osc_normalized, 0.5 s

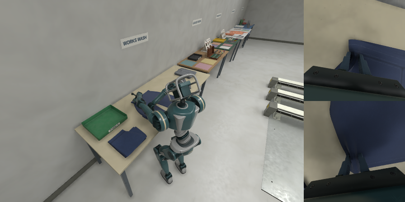R 344 124 14, 1 0 -100, 36 -93 0, 24. L 723 166 18, 46 19 -87, 36 -93 -1, 24. Base. Camera -554 628 1110, 68 -39 -62, -51 -86 -2

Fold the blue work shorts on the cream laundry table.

[0.017, -0.044, 0.000, -0.008, 0.006, 0.001, 0.89, 0.017, -0.048, 0.000, -0.009, -0.008, 0.001, 0.87, 0.000, 0.000, 0.000]
